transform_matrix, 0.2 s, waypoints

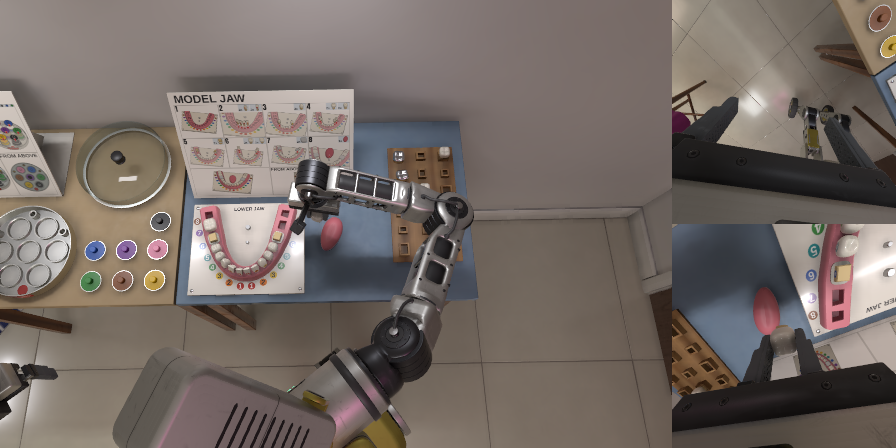R 407 -294 116, 0 0 -100, 74 67 0, 28. L 414 375 259, 0 0 -100, 0 -100 0, 110. Base. Camera 60 -99 1207, 26 -19 -95, -61 -79 -1
right matrix: -0.674 0.739 -0.004 0.407 0.739 0.674 -0.001 -0.294 0.002 -0.004 -1.000 0.116; gripper: 0.028
left matrix: 1.000 0.000 0.000 0.414 0.000 -1.000 0.001 0.375 0.000 -0.001 -1.000 0.259; gripper: 0.110
base: 0.000 0.000 0.000

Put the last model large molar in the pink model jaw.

right matrix: -0.648 0.762 -0.004 0.445 0.762 0.648 -0.001 -0.247 0.002 -0.004 -1.000 0.114; gripper: 0.000
left matrix: 1.000 0.000 0.000 0.414 0.000 -1.000 0.000 0.375 0.000 0.000 -1.000 0.259
